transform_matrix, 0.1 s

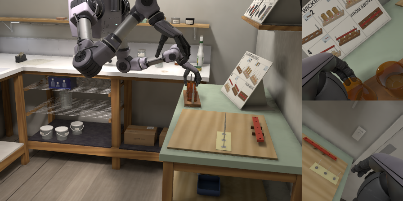R 483 -393 363, 0 0 -100, 100 0 0, 96, tips 15 -12 123, 26 105 124, 5 106 125, -16 106 122, -40 102 103. L 459 347 80, 0 0 -100, -96 -28 0, 49, tips 15 -14 124, 23 -78 125, 5 -79 126, -13 -71 122, -33 -72 109. Base. Camera 752 -1702 571, -25 93 -28, 96 26 2
right matrix: 0.000 1.000 0.000 0.483 1.000 0.000 -0.001 -0.393 -0.001 0.000 -1.000 0.363; gripper: 0.096; thumb: 0.015 -0.012 0.123; index: 0.026 0.105 0.124; middle: 0.005 0.106 0.125; ring: -0.016 0.106 0.122; little: -0.040 0.102 0.103
left matrix: 0.284 -0.959 -0.005 0.459 -0.959 -0.284 0.002 0.347 -0.004 0.004 -1.000 0.080; gripper: 0.049; thumb: 0.015 -0.014 0.124; index: 0.023 -0.078 0.125; middle: 0.005 -0.079 0.126; ring: -0.013 -0.071 0.122; little: -0.033 -0.072 0.109
base: 0.000 0.000 0.000

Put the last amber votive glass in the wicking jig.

right matrix: 0.000 1.000 -0.001 0.483 1.000 0.000 -0.001 -0.393 -0.001 -0.001 -1.000 0.363
left matrix: 0.284 -0.959 -0.005 0.459 -0.959 -0.284 0.002 0.347 -0.004 0.004 -1.000 0.076; gripper: 0.034; thumb: 0.017 -0.032 0.122; index: 0.022 -0.067 0.124; middle: 0.005 -0.072 0.124; little: -0.034 -0.072 0.109
